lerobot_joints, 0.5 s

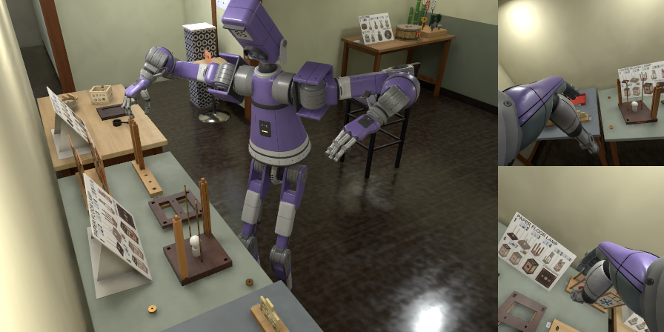R joints 139 97 -99 132 72 -95 62, 341 -398 469, 2 1 -100, 86 -51 1, 41, tips 15 19 124, 24 75 126, 6 75 125, -10 40 66. L joints 86 125 -67 119 140 -51 -23, 288 400 490, 17 -38 -91, -95 20 -26, 96, tips 15 12 123, 21 -106 124, 4 -106 125, -13 -107 122. Torso joints 520. Base. Camera 1375 747 1095, -73 -45 -51, -52 85 -2
{"right_j1.pos": 138.8, "right_j2.pos": 96.6, "right_j3.pos": -99.4, "right_j4.pos": 132.4, "right_j5.pos": 71.6, "right_j6.pos": -95.5, "right_j7.pos": 61.6, "right_grip.pos": 42, "right_thumb_x.pos": 14.9, "right_thumb_y.pos": 18.9, "right_thumb_z.pos": 124.2, "right_index_x.pos": 24.0, "right_index_y.pos": 74.8, "right_index_z.pos": 125.8, "right_middle_x.pos": 6.2, "right_middle_y.pos": 74.6, "right_middle_z.pos": 125.3, "right_ring_x.pos": -9.9, "right_ring_y.pos": 40.3, "right_ring_z.pos": 66.2, "left_j1.pos": 86.1, "left_j2.pos": 124.5, "left_j3.pos": -66.8, "left_j4.pos": 119.1, "left_j5.pos": 139.6, "left_j6.pos": -50.5, "left_j7.pos": -23.2, "left_grip.pos": 100, "left_thumb_x.pos": 15.1, "left_thumb_y.pos": 12.1, "left_thumb_z.pos": 123.1, "left_index_x.pos": 21.1, "left_index_y.pos": -105.7, "left_index_z.pos": 124.2, "left_middle_x.pos": 4.0, "left_middle_y.pos": -106.2, "left_middle_z.pos": 125.3, "left_ring_x.pos": -12.5, "left_ring_y.pos": -106.9, "left_ring_z.pos": 121.5, "t1.pos": 519.9, "forward.pos": 0.0, "left.pos": 0.0, "turn_left.pos": 0.0}

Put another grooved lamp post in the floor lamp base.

{"right_j1.pos": 143.5, "right_j2.pos": 114.6, "right_j3.pos": -93.7, "right_j4.pos": 123.7, "right_j5.pos": 71.9, "right_j6.pos": -96.4, "right_j7.pos": 32.9, "right_grip.pos": 43, "right_thumb_x.pos": 14.9, "right_thumb_y.pos": 18.4, "right_thumb_z.pos": 124.2, "right_index_x.pos": 23.9, "right_index_y.pos": 74.9, "right_index_z.pos": 125.8, "right_middle_x.pos": 6.1, "right_middle_y.pos": 74.6, "right_middle_z.pos": 125.3, "right_ring_x.pos": -9.9, "right_ring_y.pos": 40.3, "right_ring_z.pos": 66.3, "left_j1.pos": 86.7, "left_j2.pos": 125.2, "left_j3.pos": -66.0, "left_j4.pos": 119.1, "left_j5.pos": 140.2, "left_j6.pos": -51.1, "left_j7.pos": -23.1, "left_grip.pos": 100, "left_thumb_x.pos": 15.1, "left_thumb_y.pos": 12.1, "left_thumb_z.pos": 123.1, "left_index_x.pos": 21.1, "left_index_y.pos": -105.7, "left_index_z.pos": 124.2, "left_middle_x.pos": 4.0, "left_middle_y.pos": -106.2, "left_middle_z.pos": 125.3, "left_ring_x.pos": -12.5, "left_ring_y.pos": -106.9, "left_ring_z.pos": 121.5, "t1.pos": 515.9, "forward.pos": 0.1, "left.pos": 0.1, "turn_left.pos": 0.0}
